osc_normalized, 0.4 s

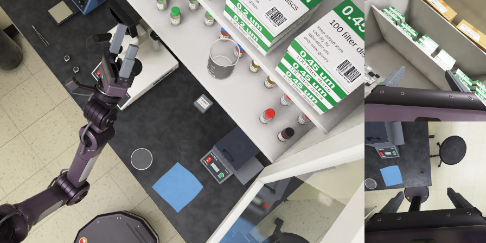R 539 -225 367, 0 0 -100, 0 -100 0, 110. L 624 339 716, 72 25 65, -23 -80 56, 102. Camera 489 -17 1400, 16 18 -97, 77 -64 0

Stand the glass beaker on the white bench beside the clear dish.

[0.000, 0.000, 0.000, 0.000, 0.000, 0.000, -1.00, 0.208, -0.356, -0.153, 0.325, 0.731, -0.053, -0.85]
